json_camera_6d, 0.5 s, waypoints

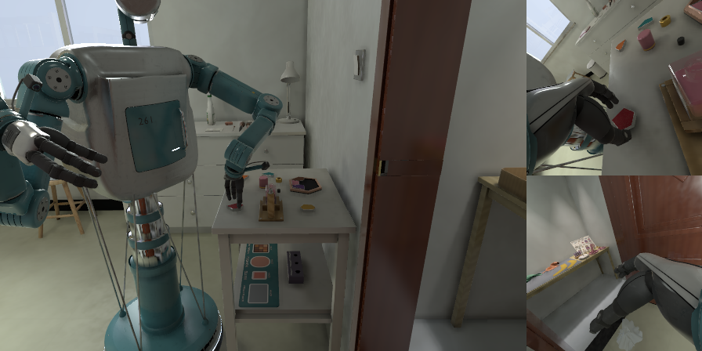R -271 -16 513, 82 39 42, 35 26 -90, 96, tips 15 -12 123, 21 106 124, 4 106 125. L -96 85 1092, 2 94 34, 42 30 -86, 57, tips 15 -11 124, 24 -82 125, 7 -84 125. Base. Camera 485, -2 -94 -34
{"right": {"position": [-0.271, -0.016, 0.513], "rotation": [0.457, -0.886, -0.077, 0.345, 0.256, -0.903], "gripper": 0.096, "thumb": [0.015, -0.012, 0.123], "index": [0.021, 0.106, 0.124], "middle": [0.004, 0.106, 0.125]}, "left": {"position": [-0.096, 0.085, 1.092], "rotation": [0.909, -0.163, 0.383, 0.415, 0.302, -0.858], "gripper": 0.057, "thumb": [0.015, -0.011, 0.124], "index": [0.024, -0.082, 0.125], "middle": [0.007, -0.084, 0.125]}, "base": [0.000, 0.000, 0.000]}

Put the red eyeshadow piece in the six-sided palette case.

{"right": {"position": [-0.271, -0.016, 0.513], "rotation": [0.457, -0.886, -0.077, 0.345, 0.256, -0.903], "gripper": 0.096, "thumb": [0.015, -0.012, 0.123], "index": [0.021, 0.106, 0.124], "middle": [0.004, 0.106, 0.125]}, "left": {"position": [-0.096, 0.101, 1.097], "rotation": [0.910, -0.162, 0.383, 0.415, 0.301, -0.859], "gripper": 0.042, "thumb": [0.015, -0.019, 0.124], "index": [0.024, -0.073, 0.125], "middle": [0.007, -0.074, 0.125]}, "base": [0.000, 0.001, 0.000]}
